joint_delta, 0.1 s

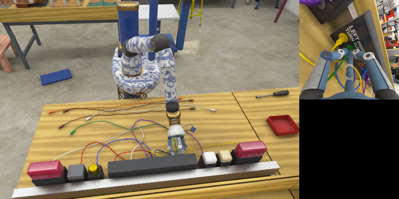R joints -28 53 -4 103 33 -38 49, 696 190 59, 87 1 -48, 25 -86 44, 2, tips 0 -12 146, 2 2 141, -11 9 146. Torso joints 526. Base. Camera 1170 -39 962, -69 10 -72, 12 99 2

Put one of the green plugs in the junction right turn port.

R503506499488499505498498t500512494i495497497m515489490 B500500500
